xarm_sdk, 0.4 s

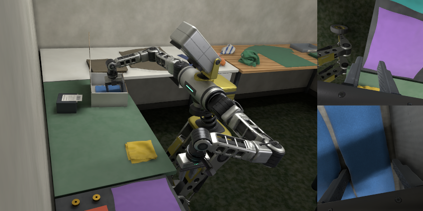R 350 -540 27, -17 -3 -98, -97 16 17, 86. L 329 423 164, 0 -17 -99, 100 -1 0, 31. Base. Camera 790 1038 895, -38 -78 -50, -92 38 11
right.set_servo_cartesian([350.0, -539.9, 26.7, 170.4, -3.0, -99.1])
right.set_gripper_position(664)
left.set_servo_cartesian([329.4, 423.2, 164.1, -179.9, 9.9, 89.7])
left.set_gripper_position(236)
base.move(0.0, 0.0, 0.0)

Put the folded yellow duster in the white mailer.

right.set_servo_cartesian([349.8, -539.8, 29.6, 170.4, -3.0, -99.0])
